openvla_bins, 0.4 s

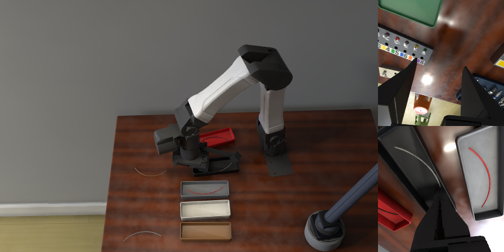R 52 132 1425, 4 60 80, -13 80 -59, 0. L 9 506 1005, 2 58 81, 17 80 -58, 75. Camera 1235, -5 -60 -80

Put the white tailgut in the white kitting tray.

117 112 102 117 100 150 0 128 128 128 128 128 128 255
